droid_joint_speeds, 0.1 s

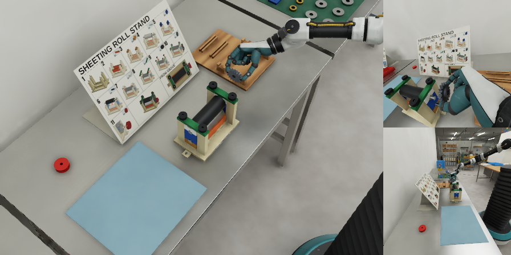R joints -4 61 71 121 -27 -2, 470 -553 150, 52 61 -59, 79 -61 7, 30, tips 12 16 124, 15 76 125, 6 45 63, -10 43 56, -22 42 50. Torso joints 451. Base. Camera 653 416 1233, -2 -57 -82, -100 4 0

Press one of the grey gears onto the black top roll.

[0.13, -0.23, -0.13, -0.07, -0.01, 0.10, 0.85, 0.000, 0.000, 0.000, 0.000, 0.000, 0.000, 0.000, 0.000, 0.000, 0.000, 0.000, 0.000, 0.000, 0.000, 0.000, 0.000, 0.000, 0.000, 0.00]
